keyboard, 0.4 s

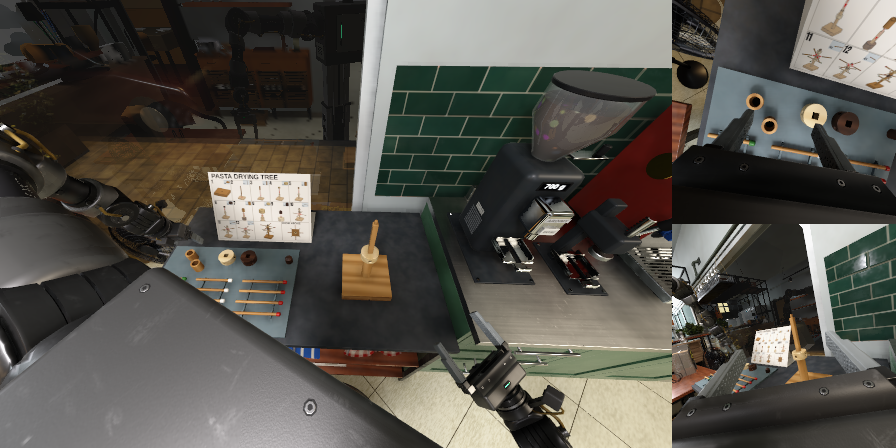R 267 518 145, -52 -24 82, 85 0 53, 110. L -537 649 491, 4 94 33, 100 -4 -1, 81. Base. Camera 1610, 0 75 66, 100 0 0

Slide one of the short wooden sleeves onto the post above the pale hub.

L> a9 f42 s28 i23 q1 j1 x27
